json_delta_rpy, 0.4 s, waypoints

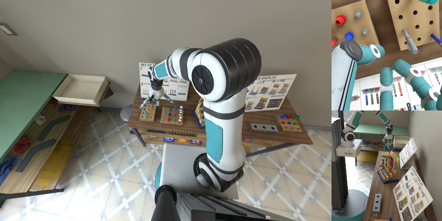R 460 305 192, -2 6 -100, 94 34 0, 21, tips 0 -18 146, 113 -37 129, 10 15 146, -11 15 146, -112 -36 130. Base. Camera 9 195 843, 51 5 -86, 10 -99 0

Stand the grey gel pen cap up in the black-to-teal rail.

{"arm": {"position": {"x": 23.3, "y": 46.3, "z": -17.0}, "rotation": {"roll": 0.8, "pitch": 0.2, "yaw": -1.4}, "thumb": {"thumb_x": 0.0, "thumb_y": -0.1, "thumb_z": 0.0}, "index": {"index_x": -0.1, "index_y": 0.1, "index_z": 0.1}, "middle": {"middle_x": 0.0, "middle_y": 0.1, "middle_z": 0.0}, "ring": {"ring_x": -0.1, "ring_y": 0.1, "ring_z": 0.0}, "little": {"little_x": -1.5, "little_y": -0.4, "little_z": -1.5}}}
